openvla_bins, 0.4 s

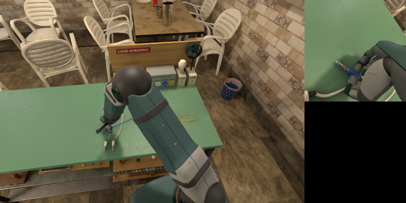R -257 164 883, 3 75 66, -63 -50 60, 2, tips 18 33 106, 18 58 107, 7 43 69. Base. Head -15 49. Camera 769, 0 -66 -75

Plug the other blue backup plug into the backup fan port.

124 124 133 126 131 143 1 128 129 128 128 127 128 128 129 126 128 128 128 128 128
